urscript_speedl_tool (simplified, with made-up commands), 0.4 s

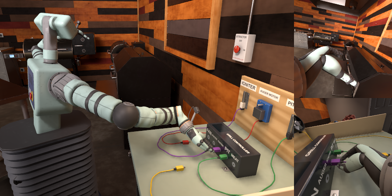R 262 483 696, 80 59 -8, -13 4 -99, 0, tips 13 33 103, 13 54 106, 6 37 54. L -448 94 1547, 68 50 53, 52 18 -83, 81, tips 13 10 103, 18 -89 104, 3 -89 105. Base. Camera 527, 0 35 94, 100 1 0

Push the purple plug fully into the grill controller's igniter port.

right: speedl(in_tool([0.007, -0.013, 0.008, 0.00, 0.00, 0.00]), a=5)
right: rq_move(255)
right: set_thumb([0.002, 0.010, -0.002])
right: set_index([0.000, -0.004, -0.001])
right: set_middle([0.000, 0.001, -0.003])
left: speedl(in_tool([-0.002, -0.001, -0.005, 0.00, 0.00, 0.00]), a=5)
left: rq_move(0)
left: set_thumb([0.000, 0.000, 0.000])
left: set_index([0.000, 0.000, 0.000])
left: set_middle([0.000, 0.000, 0.000])
set_base([0.000, 0.000, 0.000])
